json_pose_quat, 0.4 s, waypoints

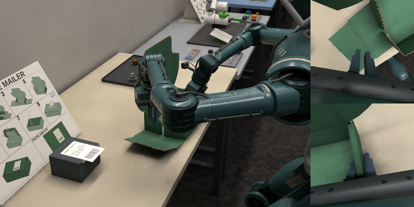R 500 -131 21, 45 -2 -89, 0 -100 3, 13. L 477 200 106, 1 -1 -100, -76 -65 0, 11. Base. Camera -44 1186 752, 41 -79 -46, -89 -46 -1
{"right": {"position": [0.500, -0.131, 0.021], "rotation": [0.013, 0.973, 0.004, 0.232], "gripper": 0.013}, "left": {"position": [0.477, 0.200, 0.106], "rotation": [0.001, 0.908, -0.418, 0.004], "gripper": 0.011}, "base": [0.000, 0.000, 0.000]}

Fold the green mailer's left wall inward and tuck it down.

{"right": {"position": [0.503, -0.135, 0.002], "rotation": [0.017, 0.970, 0.004, 0.244]}, "left": {"position": [0.492, 0.251, 0.093], "rotation": [0.051, 0.980, -0.193, 0.015], "gripper": 0.008}}
